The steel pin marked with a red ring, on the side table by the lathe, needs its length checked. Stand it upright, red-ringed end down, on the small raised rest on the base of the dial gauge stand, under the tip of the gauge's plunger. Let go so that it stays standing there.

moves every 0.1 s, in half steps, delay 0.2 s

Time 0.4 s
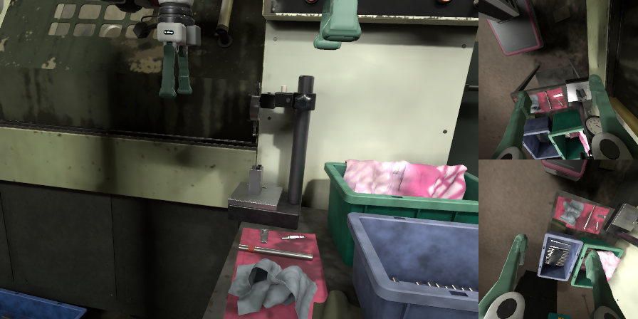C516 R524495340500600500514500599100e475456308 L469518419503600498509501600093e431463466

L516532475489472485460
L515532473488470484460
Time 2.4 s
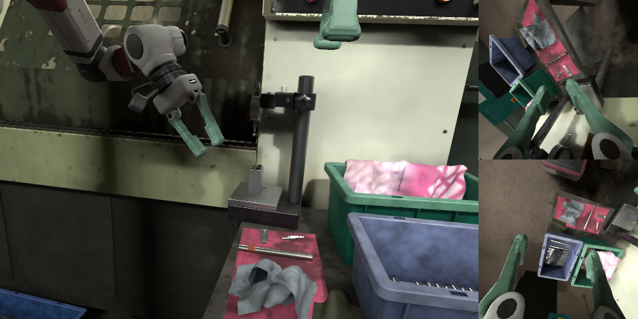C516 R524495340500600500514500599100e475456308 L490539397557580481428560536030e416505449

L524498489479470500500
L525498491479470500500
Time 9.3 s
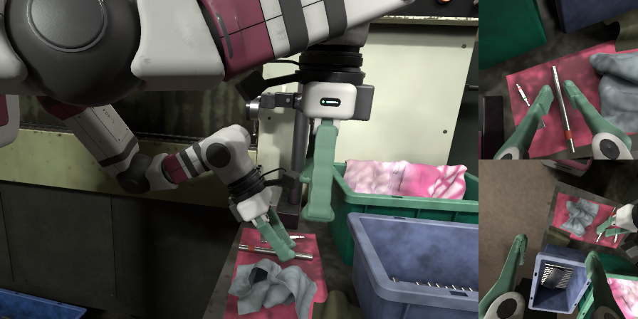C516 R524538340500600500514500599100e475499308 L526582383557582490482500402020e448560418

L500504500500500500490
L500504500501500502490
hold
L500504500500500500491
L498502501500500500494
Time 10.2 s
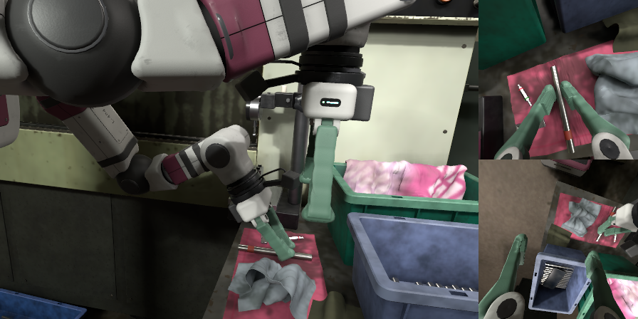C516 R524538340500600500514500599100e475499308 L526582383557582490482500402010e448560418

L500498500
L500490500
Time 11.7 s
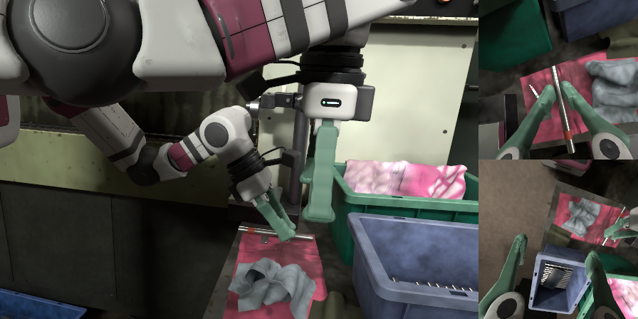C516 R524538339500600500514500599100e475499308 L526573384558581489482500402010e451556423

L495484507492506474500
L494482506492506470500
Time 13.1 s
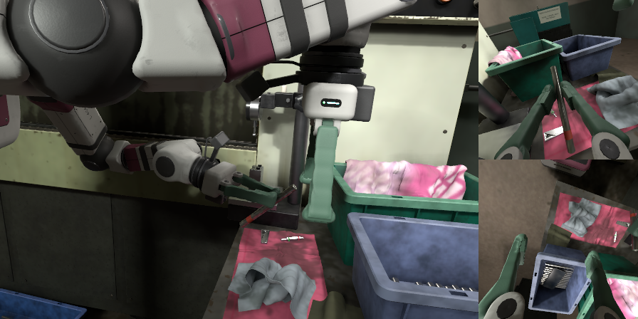C516 R524538340500600500514500599100e475499308 L519558393594511466467497406010e414554442

L471464558495480471500
L468464562496476472500
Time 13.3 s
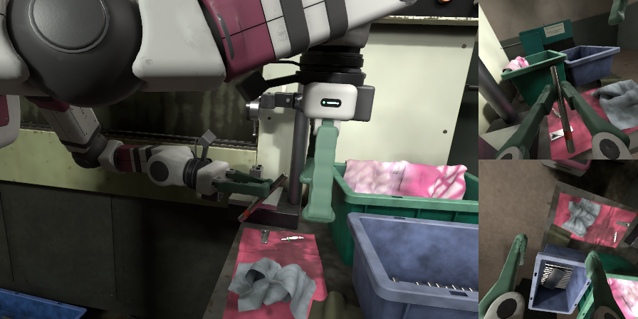C516 R524538340500600500514500599100e475499308 L516554397595499469469498405010e409554442

L469470566496472477500
L468476569498468480500
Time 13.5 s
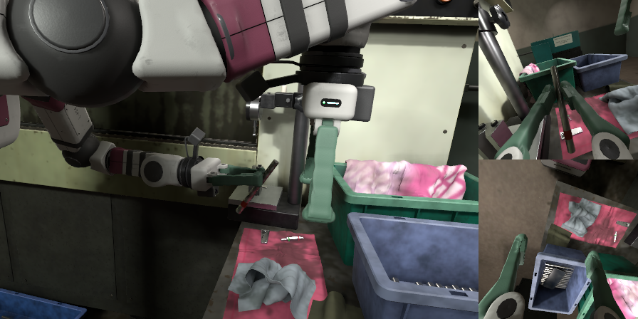C516 R524538340500600500514500599100e475499308 L512550404597488477476500403010e404553442

L471486570499468482500
L473496566499470482500
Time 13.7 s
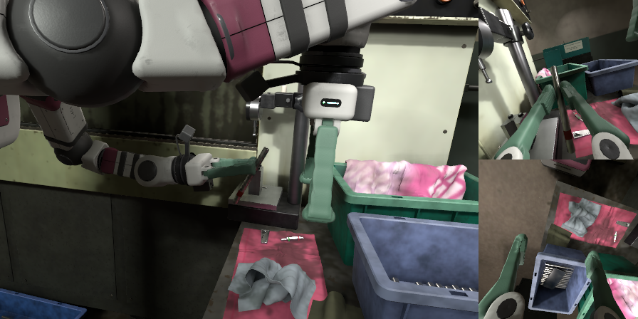C516 R524538340500600500514500599100e475499308 L509547412597480487487500401010e399553442

L479502556499472487500
L485506546500476488500
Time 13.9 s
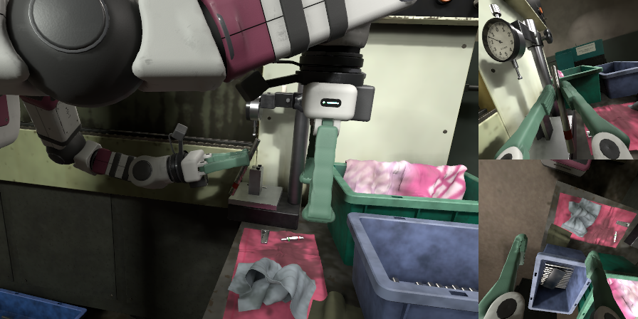C516 R524538340500600500514500599100e475499308 L505546419597474499499501400010e397552441

L488506532500484491500
L491504521499490494500
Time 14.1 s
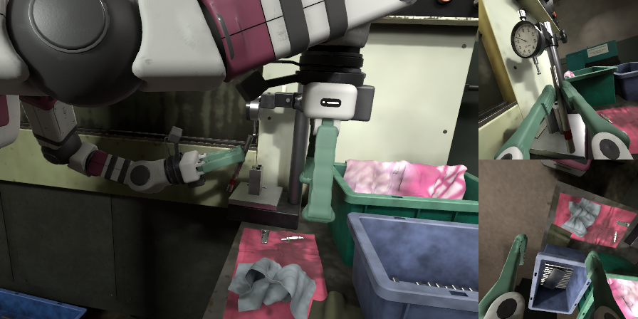C516 R524538340500600500514500599100e475499308 L503547425595470508509500400010e395553439

L497502511
L500500504500498500500
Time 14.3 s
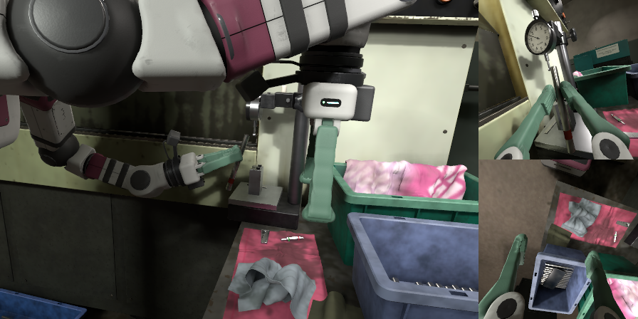C516 R524538340500600500514500599100e475499308 L502547429593467513514500401010e395554439

hold
hold
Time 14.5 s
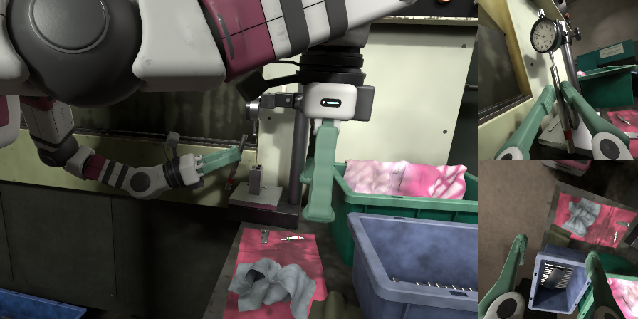C516 R524538340500600500514500599100e475499308 L502548430593466514515500401010e395554439

L503502501
L508502502
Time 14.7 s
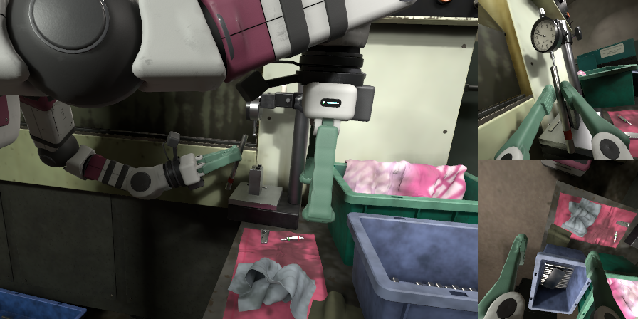C516 R524538340500600500514500599100e475499308 L502548430593466515516500401010e395554439

L511502503501500497500
L514502504
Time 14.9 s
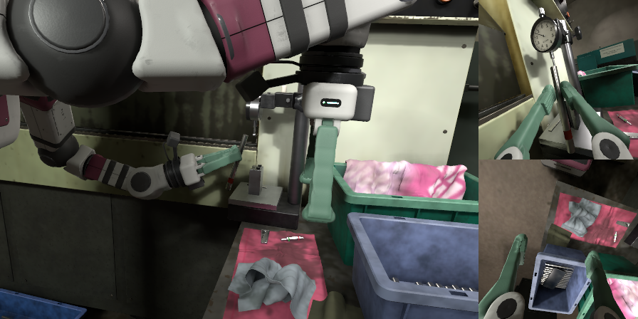C516 R524538340500600500514500599100e475499308 L502548430593466515515500401010e396554439

L515500503501500497500
L516498500501500495500
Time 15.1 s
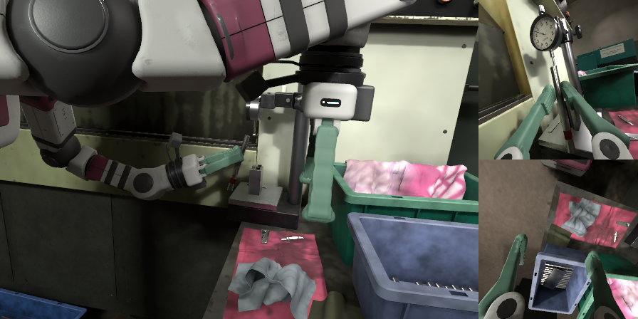C516 R524538340500600500514500599100e475499308 L504548430593465515516500401010e398554439

L514498501501500490500
L511498503502500487500
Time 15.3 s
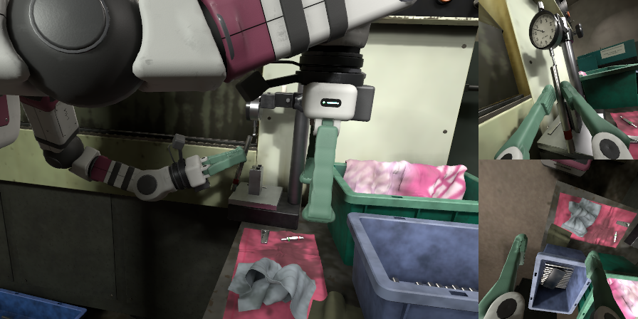C516 R524538340500600500514500599100e475499308 L506548431592464514515500401010e400555439

L508498502501500486500
L504498500501500486500
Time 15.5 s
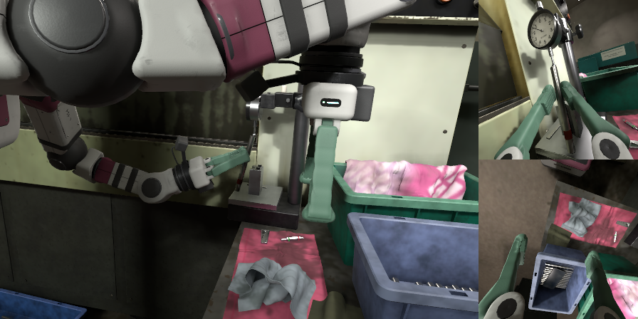C516 R524538340500600500514500599100e475499308 L507548431590460514515500401010e402556438

L504498500503500485500
L504498500504500486500
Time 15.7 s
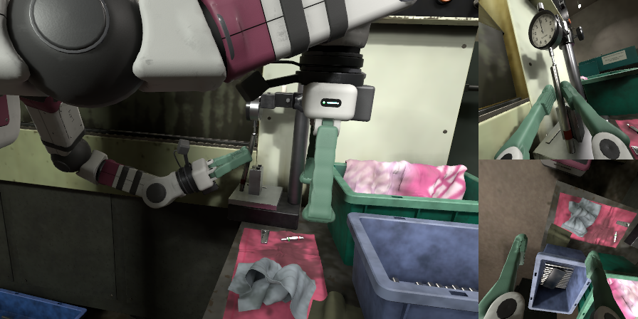C516 R524538340500600500514500599100e475499308 L508548431588455514515499401010e404557437

L505500501502500487500
L504502500502500487500
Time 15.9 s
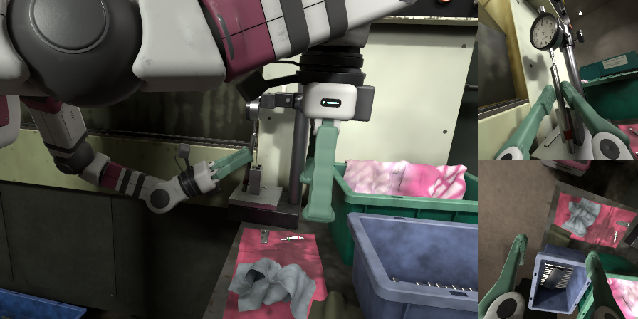C516 R524538340500600500514500599100e475499308 L508548431585450513515500401010e406558437

L502502499502500492500
L502502499500500496500
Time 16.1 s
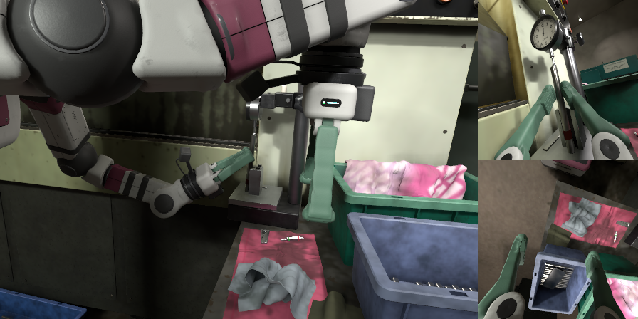C516 R524538340500600500514500599100e475499308 L509548431583445513515500401010e409559436

hold
hold
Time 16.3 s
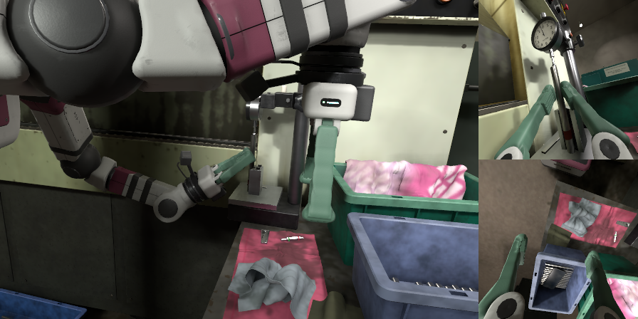C516 R524538340500600500514500599100e475499308 L509548431581443513515500401010e410559435

L501502502
hold
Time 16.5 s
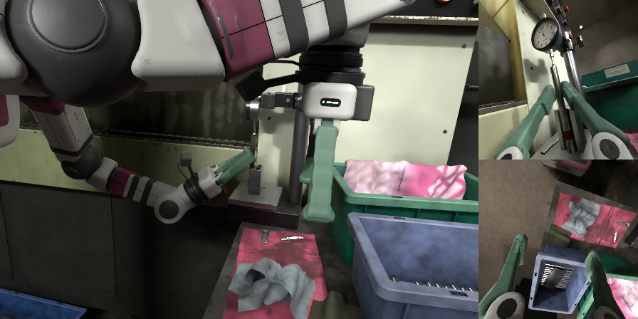C516 R524538340500600500514500599100e475499308 L509548431581442513515500401010e410559435

hold
L500502500500500500522
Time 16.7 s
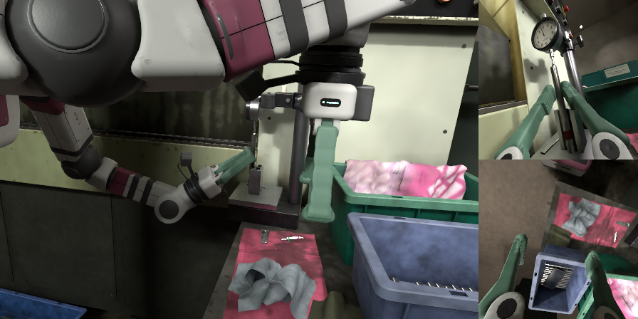C516 R524538340500600500514500599100e475499308 L509548431581442513515500401010e410559435

hold
hold
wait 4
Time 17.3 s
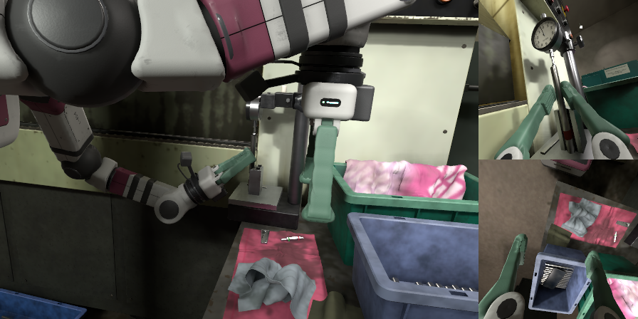C516 R524538340500600500514500599100e475499308 L509548431581442513515500401010e410559435

hold
hold
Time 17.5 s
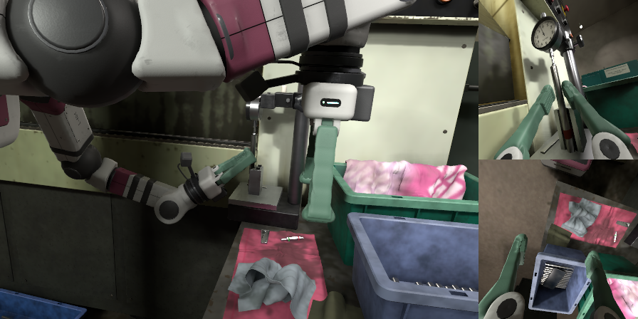C516 R524538340500600500514500599100e475499308 L509549431581442513515500401022e410559435

hold
L498498501
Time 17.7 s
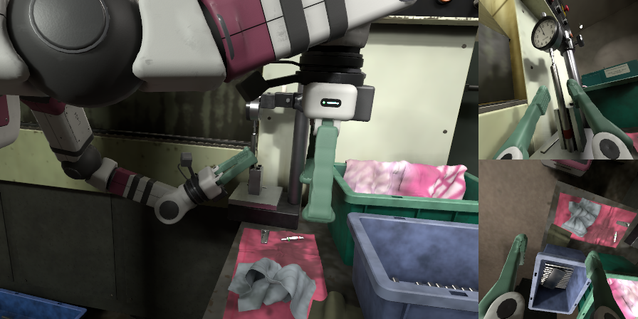C516 R524538340500600500514500599100e475499308 L509549431581442513515499401032e410559435

L487498498
L472498495500500500538
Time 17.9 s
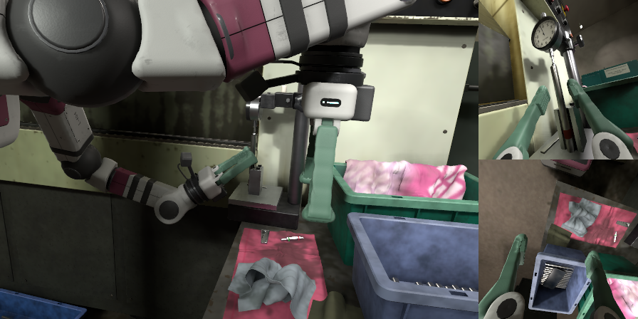C516 R524538340500600500514500599100e475499308 L509549431581442513515499401032e410559435

L453494494
L437490494
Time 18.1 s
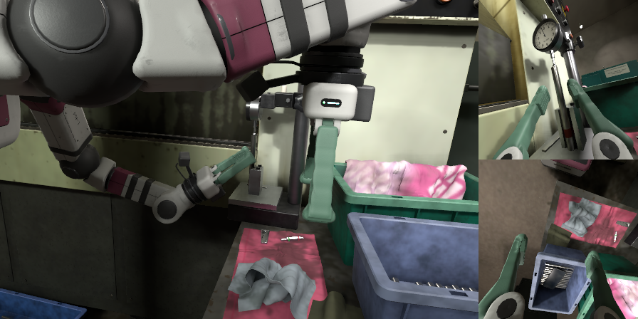C516 R524538340500600500514500599100e475499308 L506549431581443513515499401032e407559435

L430488494502500499500
L431486496
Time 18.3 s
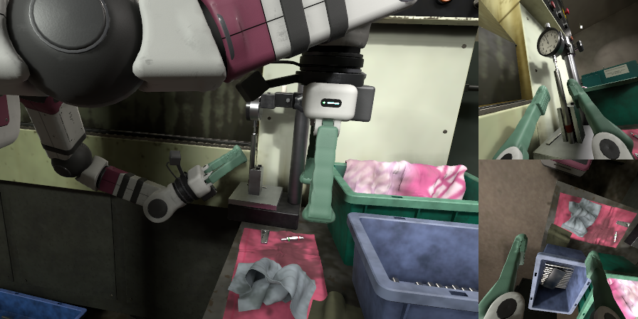C516 R524538340500600500514500599100e475499308 L500548430581443513515499401036e401557436

L446488498
L465490499
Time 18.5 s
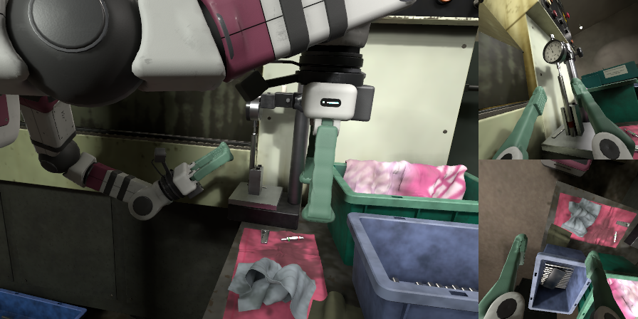C516 R524538340500600500514500599100e475499308 L492546430581443513515500401053e394555436

L481494499
hold
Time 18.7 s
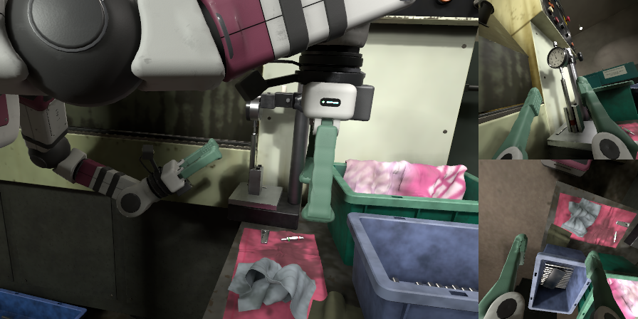C516 R524538340500600500514500599100e475499308 L488545430581443513515500401070e390553437

R500500500
hold
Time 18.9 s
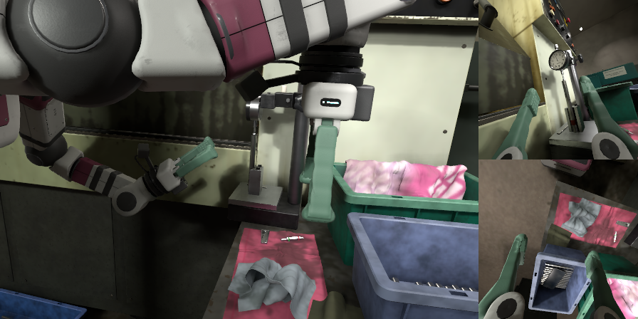C516 R524538340500600500514500599100e475499308 L487545430581443513515500401070e389553437

hold
hold
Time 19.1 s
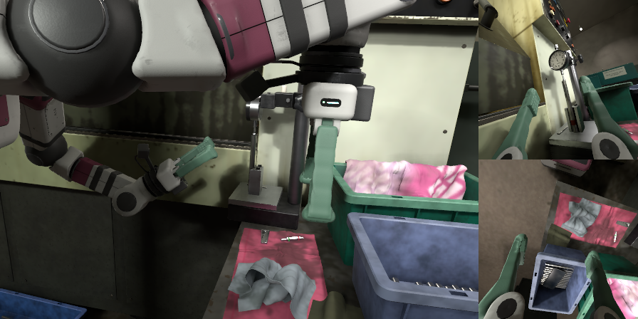C516 R524538340500600500514500599100e475499308 L487545430581442513515500401070e389553437

hold
hold
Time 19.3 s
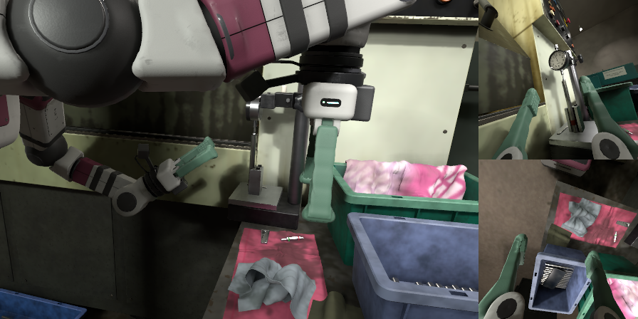C516 R524538340500600500514500599100e475499308 L487545430581442513515500401070e389553437

hold
hold
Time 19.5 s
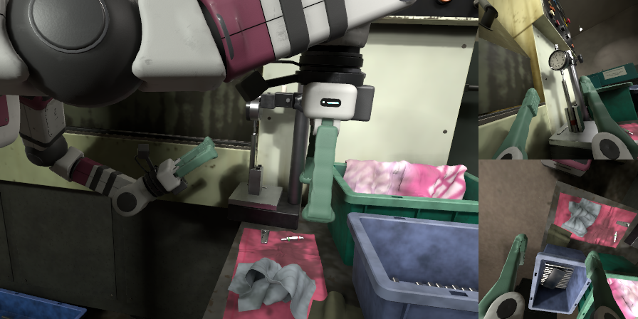C516 R524538340500600500514500599100e475499308 L487545430581442513515500401070e389553437

L500500500
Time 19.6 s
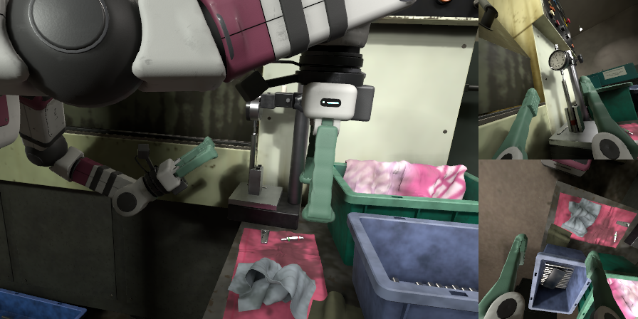C516 R524538340500600500514500599100e475499308 L487545430581442513515500401070e389553437

hold
hold
hold
L500500500
done
